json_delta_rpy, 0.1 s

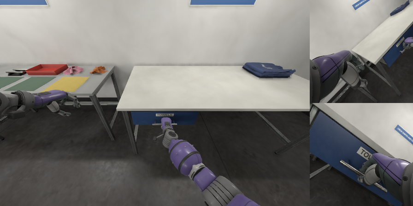R 658 -64 676, 50 0 -87, 87 1 50, 0, tips 15 43 123, 22 51 124, 6 50 122, -10 43 55. L 522 378 963, 24 -9 -97, -91 33 -26, 32, tips 15 -23 124, 23 -70 126, 6 -71 125, -10 -40 66. Base. Head 0 40. Camera 182 0 1290, 76 0 -65, 0 -100 0

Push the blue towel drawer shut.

{"right": {"position": {"x": 1.9, "y": 0.4, "z": 0.0}}}
